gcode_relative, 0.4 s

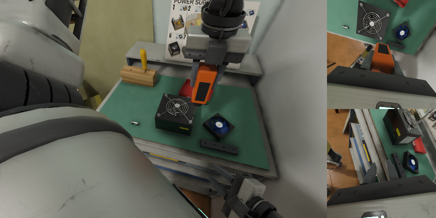R 276 4 61, 26 77 -58, 73 24 64, 30. L 356 160 292, 0 -1 -100, 54 -84 1, 42. Base. Head 44 51. Camera 95 53 507, 45 44 -78, 69 -72 0

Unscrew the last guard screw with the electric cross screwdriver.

T1 G91 G1 X55.1 Y23.8 Z48.3 A0.0 B-16.6 C2.9 S0.1
T2 G91 G1 X-11.4 Y-34.9 Z-16.2 A0.1 B-0.1 C14.1 S32.0
